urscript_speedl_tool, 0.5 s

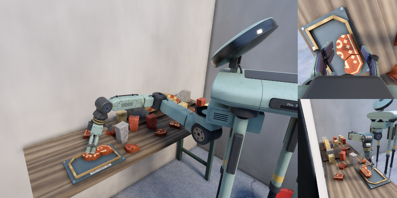R -306 577 795, -33 94 -8, -24 0 97, 79. Base. Camera 657, 0 36 93, 100 -1 0

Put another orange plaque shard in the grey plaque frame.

speedl(in_tool([-0.156, 0.072, -0.203, 0.03, -0.02, -0.09]), a=5)
rq_move(81)
set_base([0.000, 0.000, 0.000])
